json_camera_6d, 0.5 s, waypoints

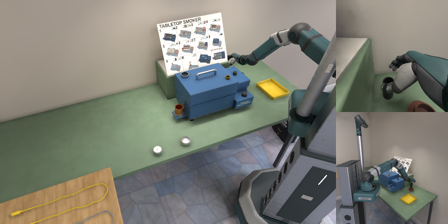R 416 -346 1594, -58 38 72, 19 -79 58, 53, tips 15 13 124, 23 81 125, 7 81 125. Base. Camera 960, -3 -72 -69
{"arm": {"position": [0.416, -0.346, 1.594], "rotation": [-0.792, -0.472, -0.387, 0.193, -0.795, 0.575], "gripper": 0.053, "thumb": [0.015, 0.013, 0.124], "index": [0.023, 0.081, 0.125], "middle": [0.007, 0.081, 0.125]}, "base": [0.000, 0.000, 0.000]}

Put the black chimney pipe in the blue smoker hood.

{"arm": {"position": [0.418, -0.313, 1.626], "rotation": [-0.793, -0.468, -0.390, 0.193, -0.800, 0.568], "gripper": 0.053, "thumb": [0.016, 0.013, 0.124], "index": [0.023, 0.081, 0.125], "middle": [0.007, 0.081, 0.125]}, "base": [0.000, 0.000, 0.000]}
